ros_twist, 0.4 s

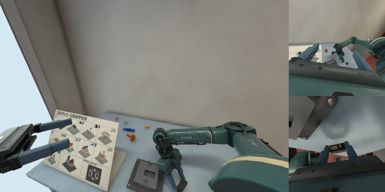R 254 -292 849, -56 -12 -82, 20 -98 1, 49. L 400 49 1164, 8 -99 -7, -99 -9 12, 110. Base. Camera 111 -44 1359, 81 -44 -39, -48 -88 0

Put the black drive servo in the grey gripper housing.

right_twist: {linear: {x: 0.044, y: 0.026, z: 0.080}, angular: {x: 0.11, y: -0.34, z: 0.47}}
right_gripper: {position: 0.039}
left_twist: {linear: {x: 0.000, y: 0.000, z: 0.000}, angular: {x: 0.00, y: 0.00, z: 0.00}}
left_gripper: {position: 0.110}
cmd_vel: {linear: {x: 0.000, y: 0.000}, angular: {z: 0.000}}
